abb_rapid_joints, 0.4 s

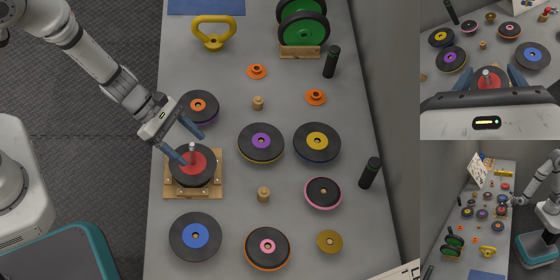R joints -1 20 138 -107 44 -27, 513 -139 992, 48 -65 -59, -81 -59 0, 73. Torso joints 516. Camera 256 -772 2041, 24 50 -83, 90 -43 0
MoveAbsJ [-1.2,19.7,137.8,-106.9,44.0,-26.9], vmax, fine, tool0;
g_MoveTo 73.4;
Set_torso [516.1];

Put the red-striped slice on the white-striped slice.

MoveAbsJ [6.9,15.2,137.8,-103.9,41.1,-32.9], vmax, fine, tool0;
